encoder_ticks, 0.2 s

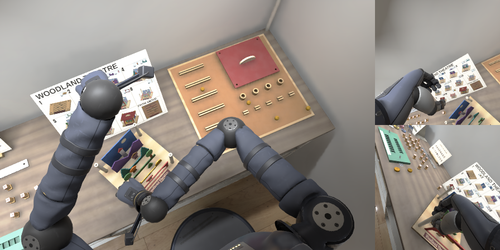R joints 70 3 -90 107 34 -87 78, 414 144 138, 1 0 -100, 90 43 1, 3, tips 16 38 124, 24 59 126, 6 53 125, -10 43 56, -22 42 51. L joints 98 13 -62 79 58 -103 55, 610 25 446, 0 0 -100, -100 0 0, 30, tips 15 -24 124, 21 -69 126, 4 -69 125, -12 -70 122, -27 -72 109. Torso joints 785. Base. Camera 249 27 1083, 28 -19 -94, -56 -83 0
2848,2078,1019,3270,2435,1062,2937,3,16,38,124,24,59,126,6,53,125,-10,43,56,-22,42,51,3168,2194,1341,2945,2707,878,2678,30,15,-24,124,21,-69,126,4,-69,125,-12,-70,122,-27,-72,109,785,0,0,2048

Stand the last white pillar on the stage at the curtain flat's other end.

2845,2081,1009,3280,2413,1061,2946,0,17,53,119,21,45,121,7,52,125,-10,43,56,-21,42,51,3168,2194,1341,2945,2707,878,2678,29,15,-24,124,21,-69,126,4,-69,125,-12,-70,122,-27,-72,109,785,0,0,2048
